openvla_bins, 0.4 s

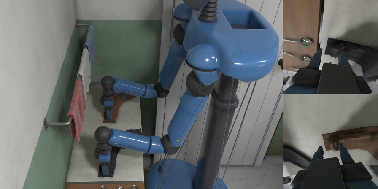R -188 110 1767, -2 79 62, -3 -62 79, 53. L -173 351 1461, -2 79 62, -3 -62 79, 55. Base. Camera 2014, 2 -79 -62

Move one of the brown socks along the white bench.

128 132 132 128 128 128 155 128 128 128 128 128 128 149 128 128 128
